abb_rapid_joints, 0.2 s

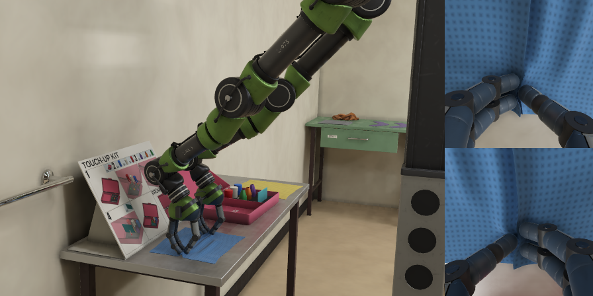R joints -15 35 24 9 -98 13, 512 -90 868, 0 -1 -100, 100 0 0, 1, tips 0 -10 146, 12 9 147, -12 8 147. L joints -14 38 18 9 -96 12, 515 94 868, -1 0 -100, -100 0 1, 0, tips 0 8 147, 12 -8 147, -12 -9 147. Torso joints 844. Base. Camera -100 1437 1418, 35 -92 -17, -93 -35 2
T_ROB_R: MoveAbsJ [-14.8,35.1,23.5,9.3,-97.8,12.9], vmax, fine, tool0;
T_ROB_R: g_MoveTo 1.4;
T_ROB_R: Set_thumb [0.0,-10.0,145.7];
T_ROB_R: Set_index [11.5,9.1,146.9];
T_ROB_R: Set_middle [-11.5,7.9,146.9];
T_ROB_L: MoveAbsJ [-14.1,37.9,18.0,9.1,-95.6,11.7], vmax, fine, tool0;
T_ROB_L: g_MoveTo 0.0;
T_ROB_L: Set_thumb [0.0,8.0,146.7];
T_ROB_L: Set_index [11.5,-8.3,147.4];
T_ROB_L: Set_middle [-11.5,-8.6,147.3];
Set_torso [844.4];
Set_base [0.0,0.0,0.0];

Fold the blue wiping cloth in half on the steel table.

T_ROB_R: MoveAbsJ [-14.8,35.5,22.4,9.2,-97.1,12.8], vmax, fine, tool0;
T_ROB_R: g_MoveTo 0.0;
T_ROB_R: Set_thumb [0.0,-11.0,145.7];
T_ROB_R: Set_index [11.5,3.1,146.9];
T_ROB_R: Set_middle [-11.5,1.9,146.9];
T_ROB_L: MoveAbsJ [-14.1,38.6,15.7,9.1,-94.3,11.4], vmax, fine, tool0;
T_ROB_L: Set_thumb [0.0,0.0,143.7];
T_ROB_L: Set_index [11.5,-3.3,145.4];
T_ROB_L: Set_middle [-11.5,-3.6,145.3];
Set_torso [843.6];
Set_base [0.0,-0.1,0.0];
